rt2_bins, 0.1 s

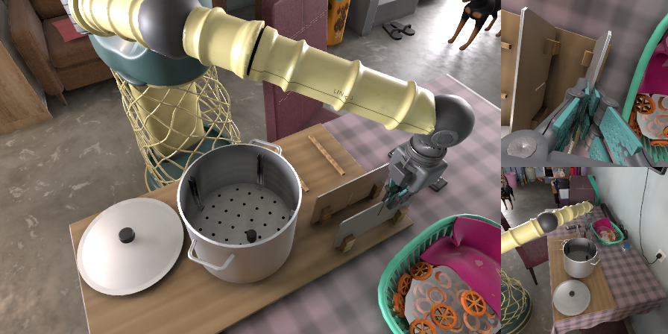R 973 29 143, 0 0 -100, 98 -21 0, 3. Camera 1077 -457 755, -49 38 -79, 64 77 -2

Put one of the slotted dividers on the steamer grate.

0 128 128 145 128 128 128 255
